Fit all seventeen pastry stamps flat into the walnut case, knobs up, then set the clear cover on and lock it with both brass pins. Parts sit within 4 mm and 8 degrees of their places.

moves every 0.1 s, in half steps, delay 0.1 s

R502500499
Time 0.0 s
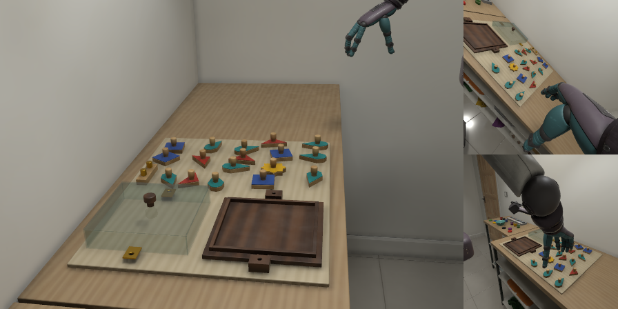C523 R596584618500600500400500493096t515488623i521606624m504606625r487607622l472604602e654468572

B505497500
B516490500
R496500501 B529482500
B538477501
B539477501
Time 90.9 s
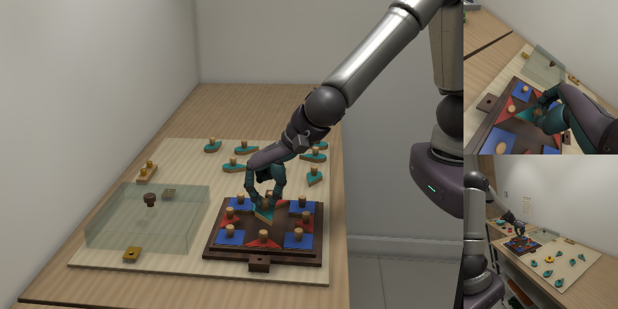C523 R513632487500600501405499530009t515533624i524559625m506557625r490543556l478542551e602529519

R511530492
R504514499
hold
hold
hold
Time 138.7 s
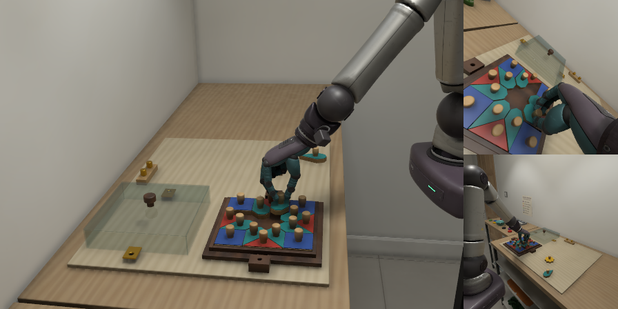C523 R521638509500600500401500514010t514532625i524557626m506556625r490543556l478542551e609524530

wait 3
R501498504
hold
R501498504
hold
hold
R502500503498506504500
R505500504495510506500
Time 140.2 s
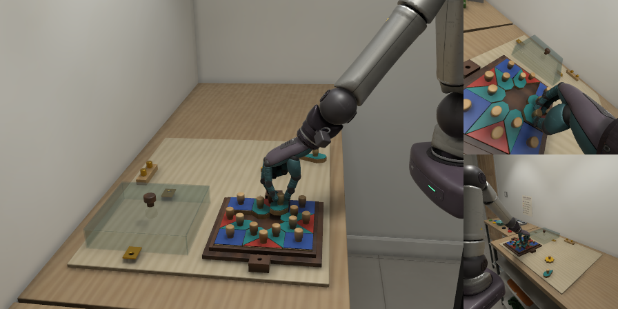C523 R521639510496600498402497519010t514532625i524557626m506556625r490543556l478542551e609524528

R503516505
R502512503
hold
R502502503
Rt503509498i498493497
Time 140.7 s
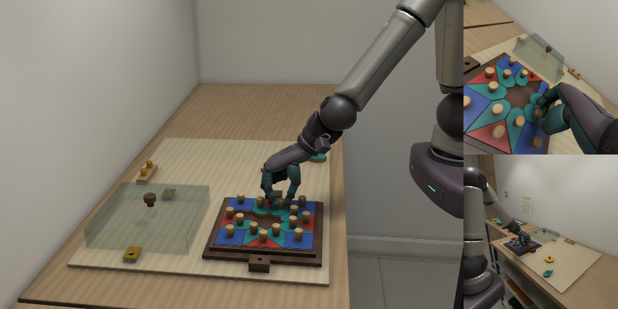C523 R521642510496600498402497519009t514532625i524557626m506556625r490543556l478542551e607525525

Rt503510497m500497498
Rt503511497i498492497
Rm500496499
Rt502508498i499494498m500497499
Rt501503499i500498499m500499499
R502500503t500499500i500501500m500501500
Rt500497500i500503500m500503500
R502494503t500495500i500505500m500505500
R503472505t500489500i500514500m500514500r500498503l501498502
R506446513500502500500t501493500i499511500m500511500r500497504l500499503
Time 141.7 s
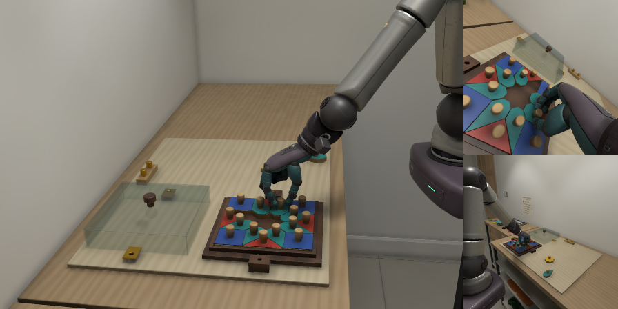C523 R521642510496600498402497519018t514528625i524561626m506561625r490543556l478542551e608525525

R522434551499510498500t501497500r500499505l501498506
R538440595499518498500r500499503l500499504
R553460629500524497500t500501500r500500502
R558480643502526499500m501500500r500500502l500500502
R560492649502528499500r500500502
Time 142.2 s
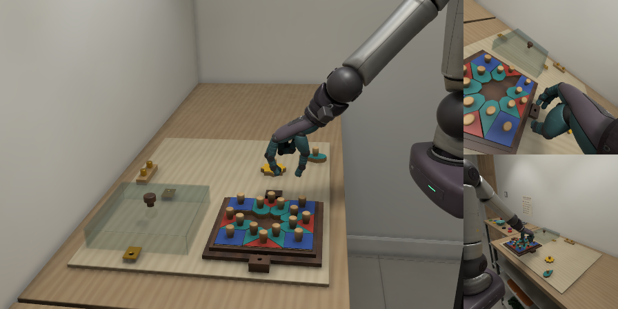C523 R528630527497600498405498530033t515523625i523571626m506570625r490540562l478539557e620521536

R561498651500528497500r500500502l501500502
R562498650500528497500r500500502
R562500650500528497500r500500502l501500501
R560502649502528496500r500500502
R558508647502528496500
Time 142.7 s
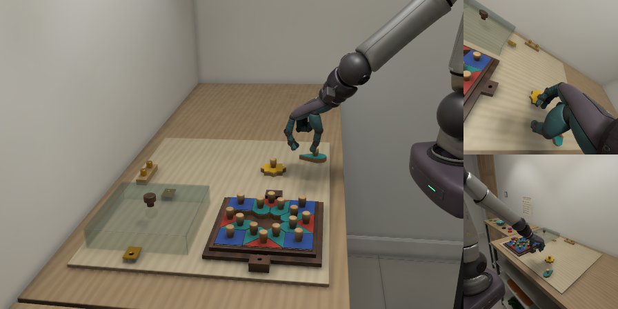C523 R542630560498600499413499550032t515523625i523571626m507570625r490541565l479539559e634520542

R553518637503526498500
R549530620502522499500
R534540586502516499500
R521542554502510499500
R510530525
